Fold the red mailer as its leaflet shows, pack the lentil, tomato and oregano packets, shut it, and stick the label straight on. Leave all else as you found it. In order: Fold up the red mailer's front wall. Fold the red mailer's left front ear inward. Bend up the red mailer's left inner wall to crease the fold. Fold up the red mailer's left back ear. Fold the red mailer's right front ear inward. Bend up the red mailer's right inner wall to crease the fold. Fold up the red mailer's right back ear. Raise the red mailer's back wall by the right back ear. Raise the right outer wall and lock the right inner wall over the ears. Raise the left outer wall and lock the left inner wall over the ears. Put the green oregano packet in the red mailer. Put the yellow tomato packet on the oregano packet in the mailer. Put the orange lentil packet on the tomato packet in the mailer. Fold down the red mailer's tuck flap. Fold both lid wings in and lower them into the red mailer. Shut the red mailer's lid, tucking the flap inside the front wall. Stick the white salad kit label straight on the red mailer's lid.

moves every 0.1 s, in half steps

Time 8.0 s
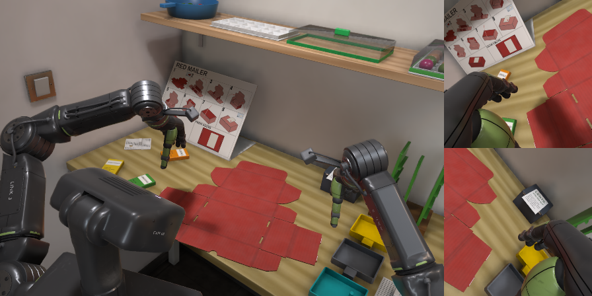C530 R574631416500600500530500596096t515488623i521606624m504606625r487607622l472604602e591628337 L475624456500600500470500405096t515512623i521394624m504394625r487393622l472396602e395603429

R498498498 L498498498
R498494498 L498494498
R498484498e500486500 L496484498e500486500
R496470500e500472500 L496472498e498472500
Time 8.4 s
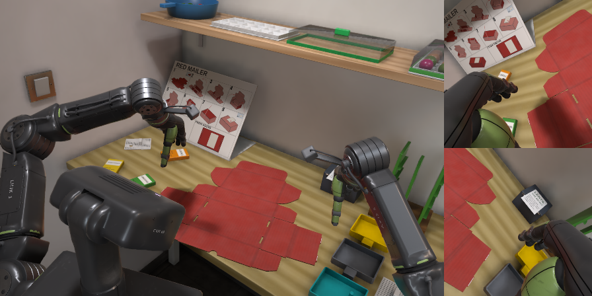C530 R574628416499600500530500596096t515488623i521606624m504606625r487607622l472604602e591627337 L475622456500600500470500405096t515512623i521394624m504394625r487393622l472396602e395602428

R496458500e500462500 L496460500e500462500
R496450498e500458502 L496452500e502458498
R496448498e498456504 L498446498e504456498
R496452498e500458502 L498452498e502458500
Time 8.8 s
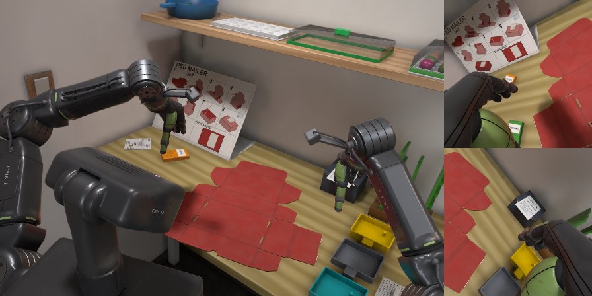C530 R574619416500600500530500596096t515488623i521606624m504606625r487607622l472604602e590618338 L475613456500600500470500405096t515512623i521394624m504394625r487393622l472396602e395593428

R498456500e500458500 L498458498e500458500
R498458500e500458498 L498460498e500460500
R496456498e500460500 L496458500e500460500
R496456498e500460500 L496456500e500460500
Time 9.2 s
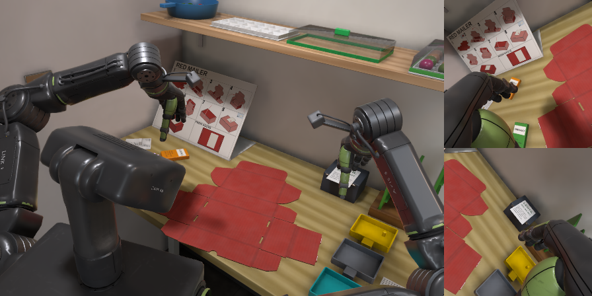C530 R574610416500600500530500596096t515488623i521606624m504606625r487607622l472604602e590609338 L475604456500600500470500405096t515512623i521394624m504394625r487393622l472396602e395584428

R498460498e500462500 L496460498e500460500
R498460498e500462498 L498462498e500462502
R498458498e500460500 L498458498e500460502
R496454500e500458500 L496454498e500458500
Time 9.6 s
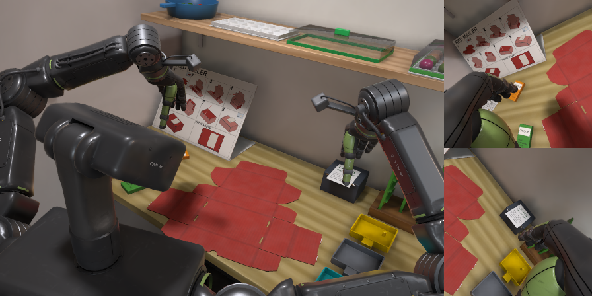C530 R574602416500600500530500596096t515488623i521606624m504606625r487607622l472604602e590601337 L475595456500600500470500405096t515512623i521394624m504394625r487393622l472396602e395575428

R496456500e500458500 L496456498e500458500
R496458498e500460498 L496460498e500460500
R496466498e502464496 L496466498e498464502
R496476498e502474496 L498476498e498472504
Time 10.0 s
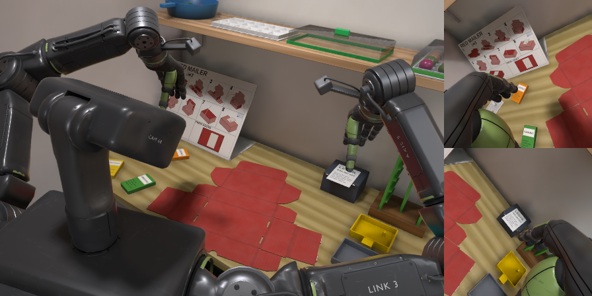C530 R574593417500600500530500596096t515488623i521606624m504606625r487607622l472604602e590592337 L475587456500600500470500405096t515512623i521394624m504394625r487393622l472396602e395566428

Le498486502
L496498500
hold
hold
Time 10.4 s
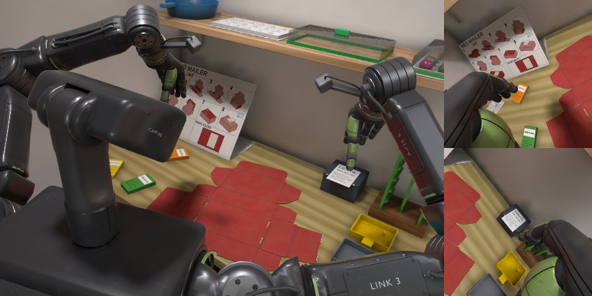C530 R574592417500600500530500596096t515488623i521606624m504606625r487607622l472604602e591590337 L475586456500600500470500405096t515512623i521394624m504394625r487393622l472396602e394565429

hold
B499499499
B491494491
B477487478
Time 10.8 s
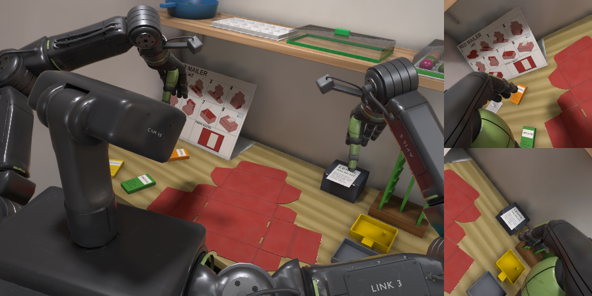C530 R576593414500600499531501595096t515488623i521606624m504606625r487607622l472604602e591590334 L477586455500600499468499405096t515512623i521394624m504394625r487393622l472396602e396564428

B466481468
B464480466
B472483472
B485491485
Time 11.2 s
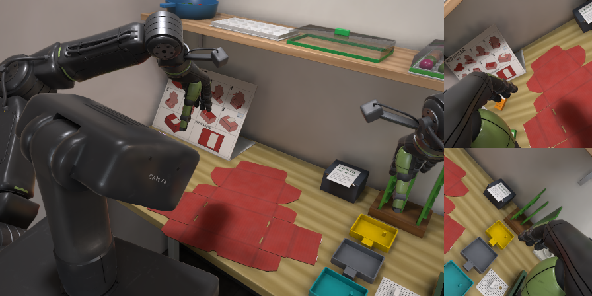C530 R586592381499600502540499592096t515488623i521606624m504606625r487607622l472604602e593590306 L492584431500600501459501409096t515512623i521394624m504394625r487393622l472396602e407564417

hold
hold
hold
hold
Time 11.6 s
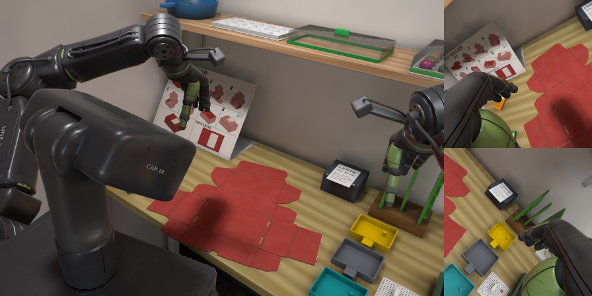C530 R584593389500600499539501592096t515488623i521606624m504606625r487607622l472604602e593590306 L490587439500600499460499408096t515512623i521394624m504394625r487393622l472396602e407565417

hold
hold
hold
hold
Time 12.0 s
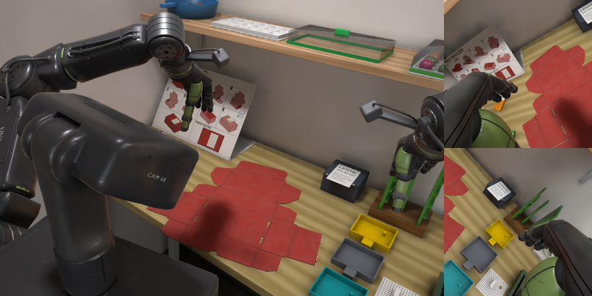C530 R586592384499600500540500592096t515488623i521606624m504606625r487607622l472604602e593590304 L491585434500600500459500409096t515512623i521394624m504394625r487393622l472396602e408564417

hold
R496498502 L496500502
hold
Li501500500m501500500r500516501l500505502
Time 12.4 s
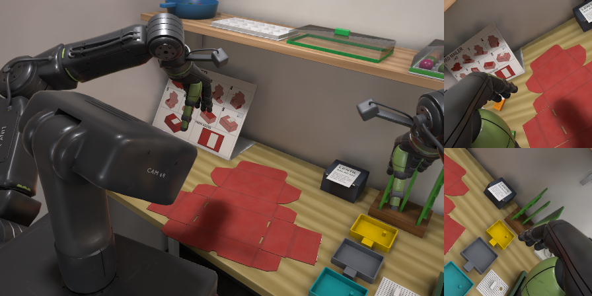C530 R586592386500600500540500592096t515488623i521606624m504606625r487607622l472604602e593590304 L491586436500600500460500409096t515512623i521394624m504394625r487393622l472396602e408564417

Li502500500r500543492l502529507
Lm502500500r502563465l506558492
L496498502i502500500r503549448l507559464
Lr502524457l505535455
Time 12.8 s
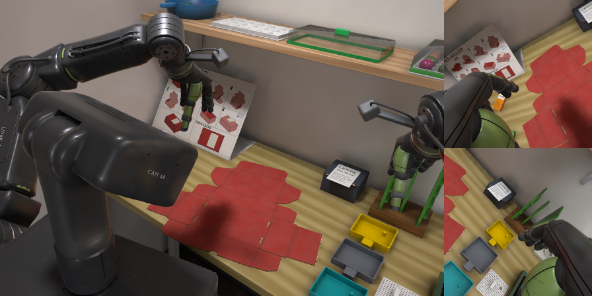C530 R586592385500600500540500592096t515488623i521606624m504606625r487607622l472604602e593590304 L491586435500600500460500409096t515512623i523395624m506394625r490460581l479460584e408564417

Lr501504479
Ll500499486
Lr500500498
Lr500499496l500500496
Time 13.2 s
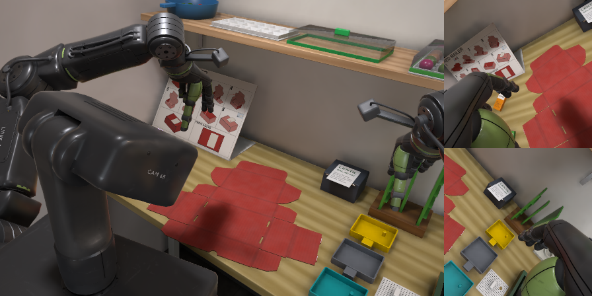C530 R586592385500600500540500592096t515488623i521606624m504606625r487607622l472604602e593590304 L491586435500600500460500409096t515512623i524395624m506394625r490461570l479461562e408564417

Ri501500500m501500500r500484501l500495502 Ll500500498
Ri502500500r500456492l502471507 Lr500500498
Rm502500500r502437465l506442492 Lr500500499
Ri502500500r503451448l507441464
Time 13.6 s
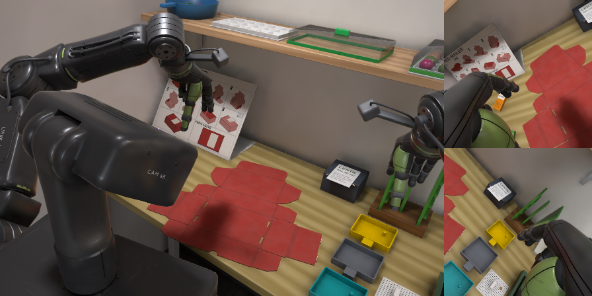C530 R586592385500600500540500592096t515488623i523606624m505606625r488550602l475559604e593590304 L491586435500600500460500409096t515512623i524395624m506394625r490460566l478461560e408564417

Rr502477457l505465455
Rl501492465
Rl500500488
Rr500500498l501500498
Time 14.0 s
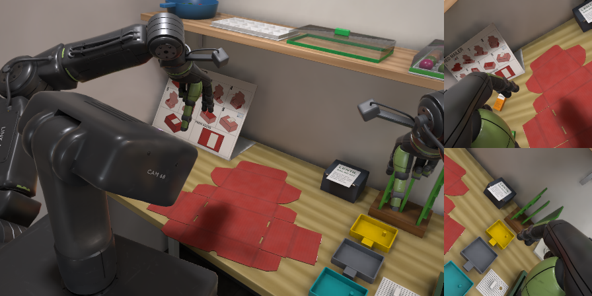C530 R586592385500600500540500592096t515488623i524605624m506606625r490539570l478538562e593590304 L491586435500600500460500409096t515512623i524395624m506394625r490460566l478461560e408564417

R494498500r500501496l501500498
R488502503502498504500
R479508508503498512500r500500498l500500498
R469514514505498518500r500500499l500500499
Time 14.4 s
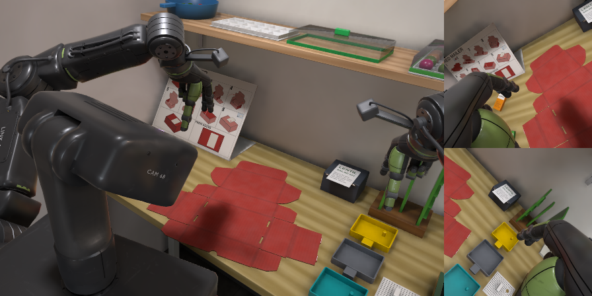C530 R583594387494600501539501592096t515488623i524605624m506606625r490540567l479539560e593591304 L491586435500600500460500409096t515512623i524395624m506394625r490460566l478461560e408564417

R457518517504496526500
R444522520505496535500
R434524521507496543500
R424522520504496550500
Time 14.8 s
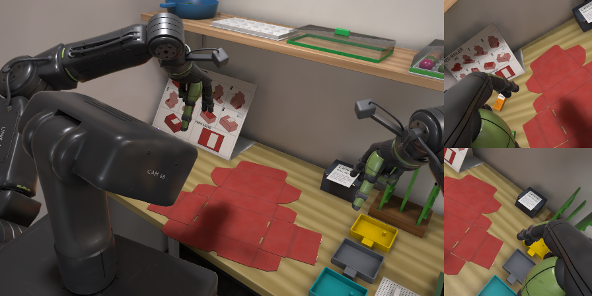C530 R569599392466594505535508594096t515488623i524605624m506606625r490540566l479539560e594594304 L491586435500600500460500409096t515512623i524395624m506394625r490460566l478461560e408564417

R414518517501498558500
R409512515499502568500
R407504511496506578500e504534496
R409492507489510585500e504540494
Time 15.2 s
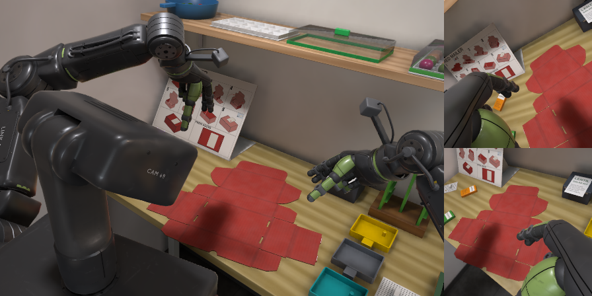C530 R549600395423564505528526592096t515488623i524605624m506606625r490540566l479539560e595600304 L491585435500600500460500409096t515512623i524395624m506394625r490460566l478461560e408564417

R417480506483512593500
R429468507474516600500
R447460510466520606500
R469458516457522609500e499534486 Le500500500
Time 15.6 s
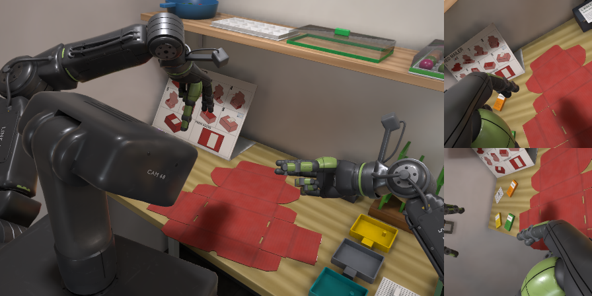C530 R534591397401495511506559581096t515488623i524605624m506606625r490540566l479539560e595606302 L491586435500600500460500409096t515512623i524395624m506394625r490460566l478461560e408564417

R494460524449524612500e499532482
R518472531441526616500e498530480
R539488539435528617500e496526478
R557508547431528617500e495528484
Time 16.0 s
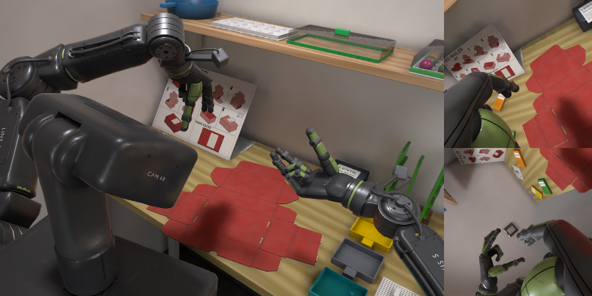C530 R542584406441434546458574552096t515488623i524605624m506606625r490540566l479539560e595613298 L491585435500600500460500409096t515512623i524395624m506394625r490460566l478461560e408565417

R570528552429530617500
R578550556429530617500
R578564558431530617500
R572576556433530615500
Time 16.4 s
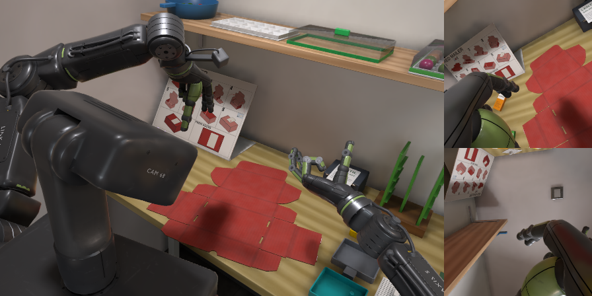C530 R562597420514450585414537536096t515488623i524605624m506606625r490540566l479539560e594618296 L491586435500600500460500409096t515512623i524395624m506394625r490460566l478461560e408564417

R560582553437530611500
R542584547440528606500
R521582542442524600500
R497578534445520592500e496530554
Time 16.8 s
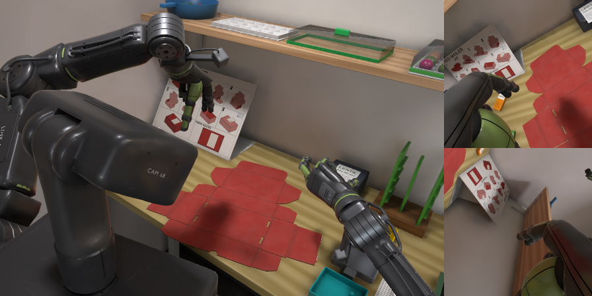C530 R572618430546516587414484548096t515488623i524605624m506606625r490540566l479539560e594625305 L491586436500600500460500409096t515512623i524395624m506394625r490460566l478461560e408564417

R476574524447516586500e492534556
R461568515448512578500e490532555
R449558506448508570500e488528555
R440546499451504562500e486524553
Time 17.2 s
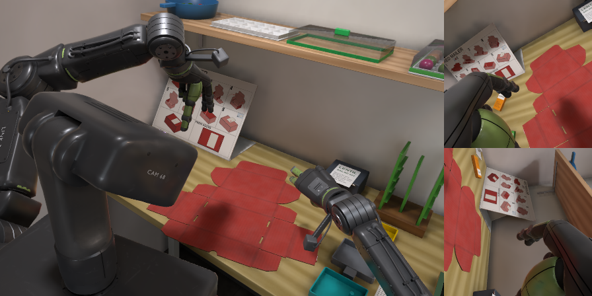C530 R562635433527569567435462566096t515488623i524605624m506606625r490540566l479539560e592631316 L491586435500600500460500409096t515512623i524395624m506394625r490460566l478461560e408564417

R434536493454500555500e486518547
R435528487458498547500e484516545
R439522483461498539500e487514537
R445514482465498531500e487512533
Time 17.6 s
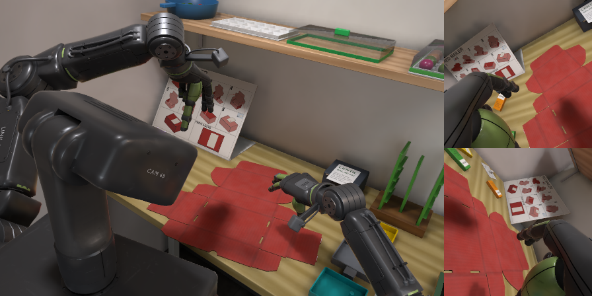C530 R548642429498591542447464577096t515488623i524605624m506606625r490540566l479539560e589635326 L491586436500600500460500409096t515512623i524395624m506394625r490460566l478461560e408564417

R453508482472496526500e488510529
R463504483478496520500e490508521
R473502486483496513500
R481500490489498507500
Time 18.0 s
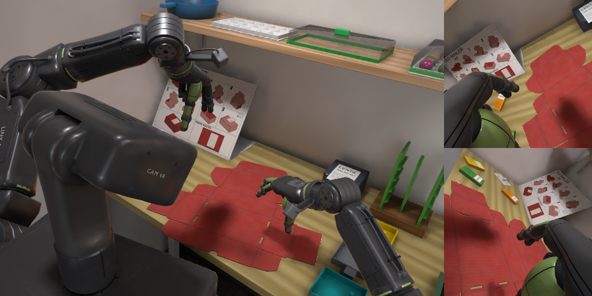C530 R541644426485595528449468580096t515488623i524605624m506606625r490540566l479539560e587636330 L491586435500600500460500409096t515512623i524395624m506394625r490460566l478461560e408564417

hold
hold
R498496500500500500500
hold
R496500502500498500500t500506501i500491501m500493500 L496502498t500494501i500509501m500507500
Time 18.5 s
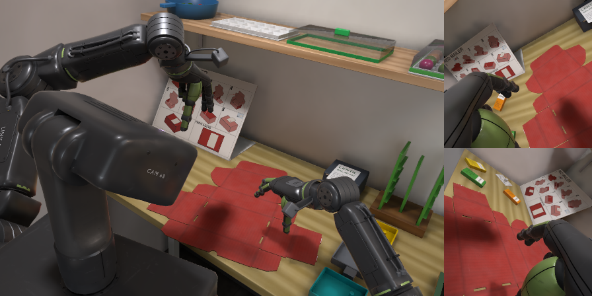C530 R540644426484595526450469581096t515488623i524605624m506606625r490540566l479539560e587636331 L491586435500600500460500409096t515512623i524395624m506394625r490460566l478461560e408564417

R491504515496492496500t500512501i500485501m500488500 L494518494506502496500t500488501i500515501m500512500
R483508535493482491500t500513501i500486501m500488500 L491538491512504495500t500487501i500514501m500512500
R473516560487470485500t500513500i500489500m500488500 L485564487519504491500t500487500i500511500m500512500
R464524579482462479500t500512500i500489500m500488500 L483586485523504488500t500488500i500511500m500512500
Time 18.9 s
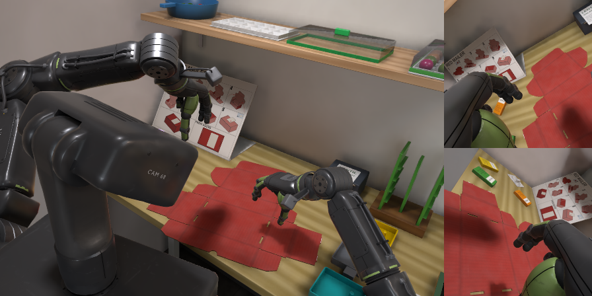C530 R537646433486597518438477575075t515502624i524589626m506593625r490540566l479539560e583635343 L490594434504600508458509410074t515498624i524411626m506407625r490460566l478461560e403568418

R459524587480458478500t500513500i500490500m500488500 L481594482523506486500t500487500i500510500m500512500
R461524583482458479500t500513500i500489500m500488500 L481592481523506486500t500487500i500511500m500512500e461542511
R464528571485464481500t500511500i500494500m500488500 L482594479527506486500t500495500i500505500m500505500e469544512
R469532558489472485500t500508500i500495500m500495500 L486598477527508486500t500497500i500504500m500505500e481552517
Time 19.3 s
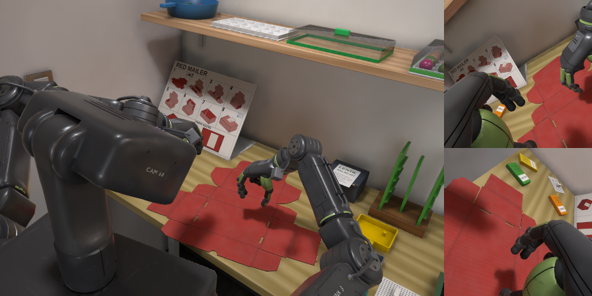C530 R529653450498600502416498554046t515517624i524577626m506578625r490540566l479539560e565626368 L486615432515595526456530415047t515484624i524423626m506421625r490460566l478461560e395578421

R475536536493484489500t500502500i500496500m500495500 L499600488527508486500t500498500m500504500e498564524
R483540517t500498500i500499500m500499500 L512600503527508486500t500493499i500505499m500505499l500500499e514574527
R489534507t500507499i499495499m500494499r500500499l500500499 L519602510529508486500t500498500i500501500m500502500l501500500e522580528
R494522502502500500500t500502500i500499500m500499500r500501500 L517600507529506486500t500491499i499505499m500505499r500500499l501500499
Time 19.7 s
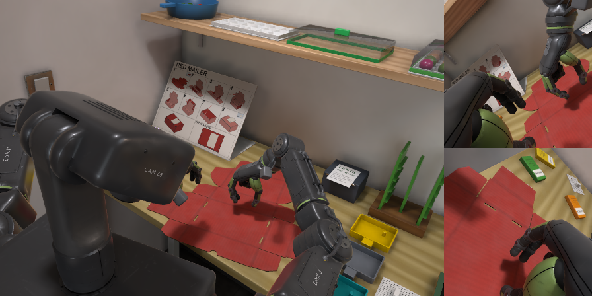C530 R524661456503600498412504547039t515519624i524573626m506573625r490540566l479539560e556625375 L488637432527586543456551426039t515480624i524427625m506425625r490460566l478461559e396593427

R496510500t500508499i500495499m500496499r500500499 L508592495525506488500t500501500i500498500m500499500r500500501l501500500
Rt500498500i500501500m500501500r500500501 L497582482519504489500r500500501e519578512
Ri500501500e498498502 L494564473513504493500l500500501e522558506
Rl500500501 L496550470e520546504
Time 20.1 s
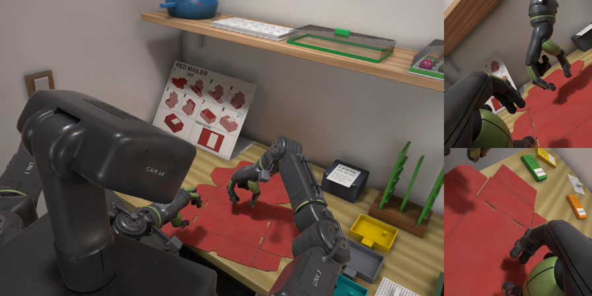C530 R524663456503600499412504547034t515523624i523572625m506571625r490540566l478539559e555625375 L488655430535577553458564435040t515480624i524425625m506425625r490460567l479461559e401609429

L498534474e516536501
L499522482r500500499e514518501
L499510490e506508500
Le502500500
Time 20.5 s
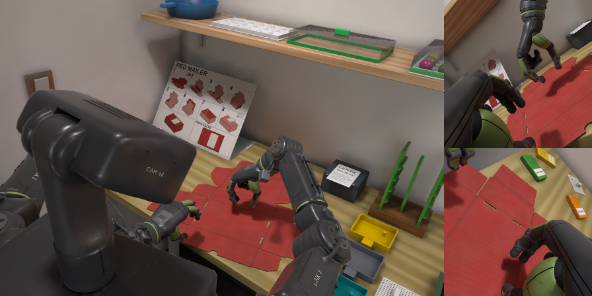C530 R524663456503600499412503547036t515521624i524572625m506572625r490540567l478539560e555625375 L488661426535577554458564436041t515481624i524425625m506425625r490460566l479461560e404615430

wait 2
R500498496
L500498498
hold
L500496496
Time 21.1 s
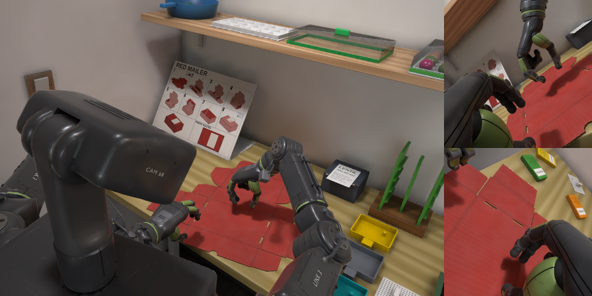C530 R524663456503600499412503547036t515521624i524572625m506572625r490540567l478539560e556625375 L488661426535577554458564436041t515481624i524425625m506425625r490460566l479461560e404614430

hold
hold
hold
R500504496 L500506498
R500514496 L498516496
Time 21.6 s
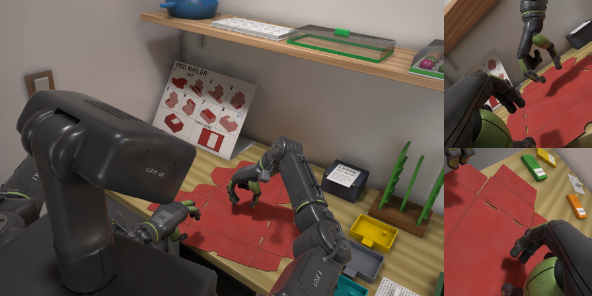C530 R524663456503600499412503547036t515521624i524572625m506572625r490540567l478539560e556626375 L488661426535577554458564436041t515481624i524425625m506425625r490460566l479461560e404615430

R498526494 L494530494
R498532494 L492538493e496536494
R498532494 L492542495e485546491
R498530496 L494540498498500502500
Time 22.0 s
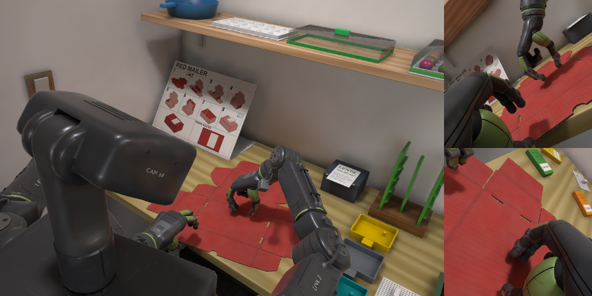C530 R524669455503600498412503547036t515521624i524572625m506572625r490540567l478539560e556630374 L487668425535577554458564436041t515481624i524425625m506425625r490460566l479461560e403622429

R498524496 L498530506
R500520496 L503518512
R500512498 L508508521
R502512498 L510500525
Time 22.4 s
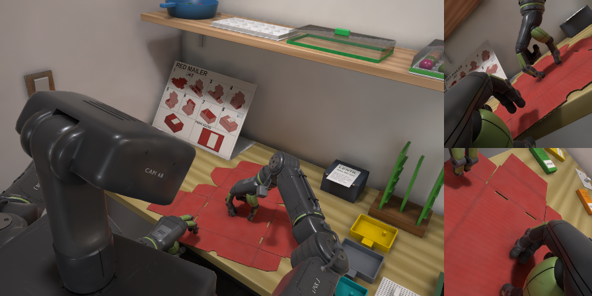C530 R523673455503600499412503547036t515521624i524572625m506572625r490540567l478539560e555631373 L487674427535578553457563435041t515481624i524425625m506425625r490460566l479461560e402625428

L508498521
R504512496i500502501 L507498513
R504512496498500498500 L504498506
Ri500503501 L502498502
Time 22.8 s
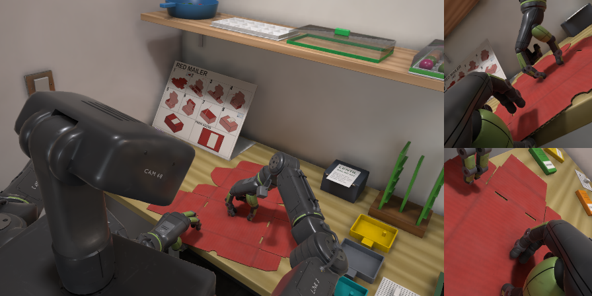C530 R523673455502600499412502547035t515521624i524571625m506572625r490540567l478539560e555632374 L489674431535578553457563435042t515482624i524425625m506425625r490460566l479461560e401624428

hold
Ri500504501 Lt500499500
Lt500499500
R504514496 L500492498t500499501
R504518496i500505501 L502486498
R504524496i500505502 L504480498e504484504
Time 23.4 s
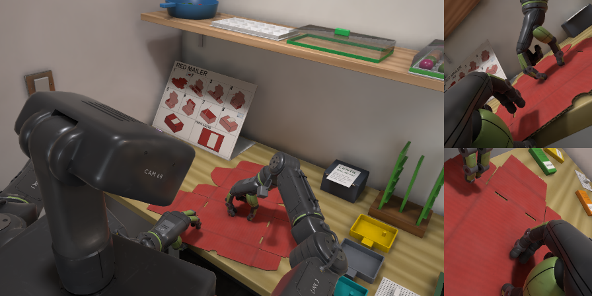C530 R523673455501600499412502547035t515521624i524571625m506572625r490540567l478539560e555632374 L489673431535578553457563435044t515483625i524425625m506425625r490460566l479461560e401623428

R504528496 L506476498t500497500
R504532496i501506502m501501501 L518474499
R506534494i501508502 L530476498t500495499
Ri501509502m500501501 L538480499t501494499
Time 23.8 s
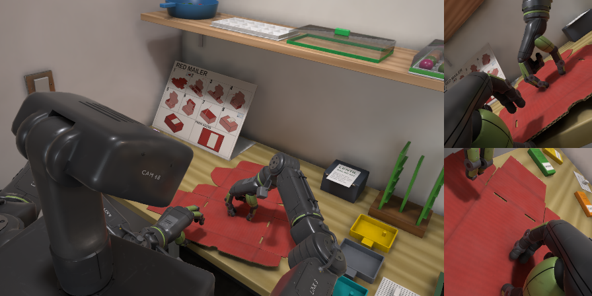C530 R523674456501600500412500547034t515521624i523569625m506572625r490540567l478539560e554632374 L491669431534578553457563435046t513486625i524425625m506425625r490460566l479461560e404621429

Ri501510502 L540478503502498498500t502492499
R506534494t500500501i501511502 L527474512t503490499e520484506
Ri501512502m500502501 L510470521502500498500t504490499e498472504
Ri501512502 L500466532504500498500t504490499
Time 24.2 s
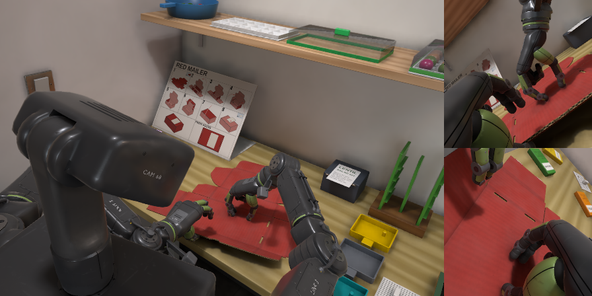C530 R523673455501600500412500547034t515522624i523569625m506572625r490540567l478539560e554632374 L497664432535577554458564436045t514485624i524425625m506425625r490460566l479461560e408618430

Ri501513502 L495470540504500498500t503489499
L494474546
Ri501513502 L494480550t498489499
Rt500498500i501513502 L496488554498498502500t496490499
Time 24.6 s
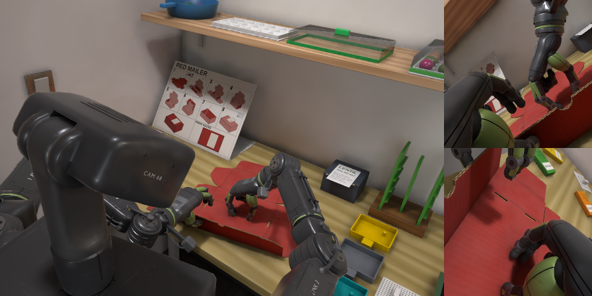C530 R523673455501600500412501547034t515523625i523570625m506573625r490540567l478539560e554632374 L496659440536576555458566437042t520481624i524425625m506425625r490460566l479461560e402614429

Rt500497500i501514502 L500496556494498504500t495491499e484474499
L508502555490500505500t494493499
Rt500497500i501515501 L512510551487500509500t493495499
Rm500500501 L512516547487498509500t494496499
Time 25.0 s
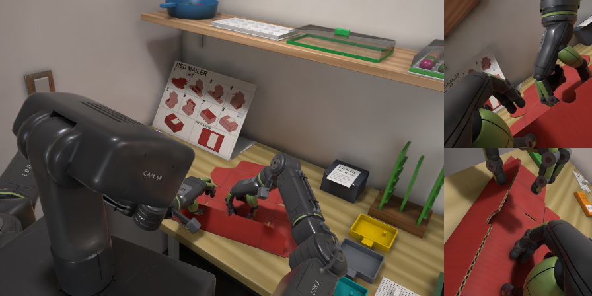C530 R523673455500600500412500547036t515521624i523570625m506573625r490540567l478539560e555632374 L498659450533581549456559432038t517478624i524425625m506425625r490460566l479461560e401609429

Ri502515501 L513520541489498507500t495497499
Ri502516502m500499501 L508518531492500505500t496498499
L504514520496500504500t498499499
L501514516498500504500t499499500
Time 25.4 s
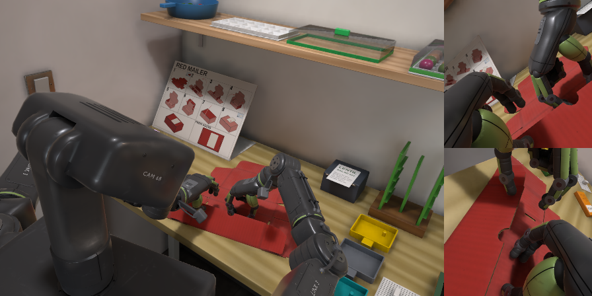C530 R523673455501600501412500547037t515521624i523571625m506574625r490540567l478539560e555632374 L500661454529585544454553429039t513479624i524425625m506425625r490460566l479461560e403608430

Ri502517501
Rt500501500i502517501m500498500 Lt499499500
Lt499499500
Rm500497500 Lt500499501
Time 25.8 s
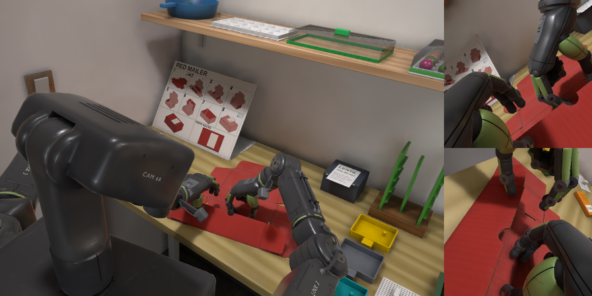C530 R523673455501600501412500547038t515520624i523572625m506574625r490540567l478539560e555632373 L500661455528586543453552429040t513480624i524425625m506425625r490460566l479461560e403608430

Lt500500501
Rt500501500i502517501 L497512510t500503501i500497500m500498500
Rm500496500 L496506504502498498500
Rt500502500 L492498497504498496500t500504500i500498500e494502500
